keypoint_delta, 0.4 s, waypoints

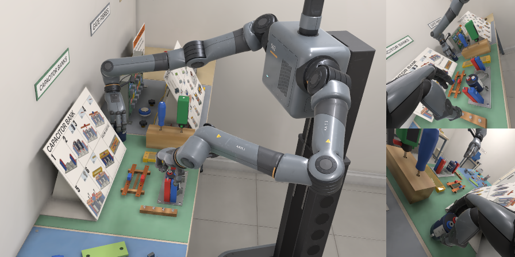R -238 986 1604, 0 100 0, 28 0 -96, 44, tips 17 14 124, 26 74 125, 6 74 125, -13 40 66. L -20 897 1179, -11 98 16, 56 20 -81, 58, tips 17 -9 124, 27 -84 125, 6 -84 124, -13 -40 67. Base. Camera 1056, 3 52 85, 100 -6 0

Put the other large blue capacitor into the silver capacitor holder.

R509468489509501484494501515t502528494i499485497m500486496r500500496 L500500500502501496497499504t500500500i501500500m500500500r500500499 B500500500
